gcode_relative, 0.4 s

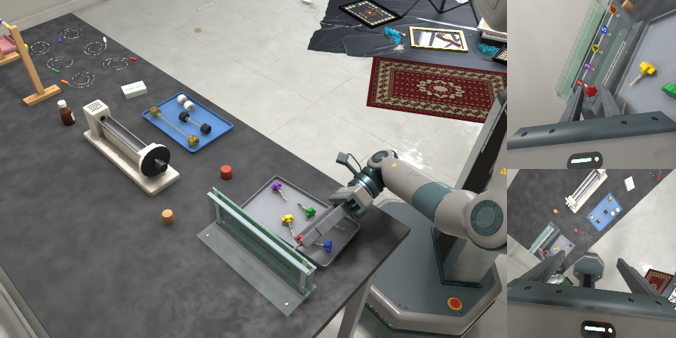R 675 49 583, 0 0 -100, 0 -100 0, 128. L 476 429 76, 69 65 -31, 23 -61 -76, 38. Camera 507 1005 888, 10 -69 -72, -99 -12 -1

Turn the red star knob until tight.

T2 G91 G1 X-0.2 Y-0.1 Z-0.2 A-42.1 B-25.2 C26.2 S38.4
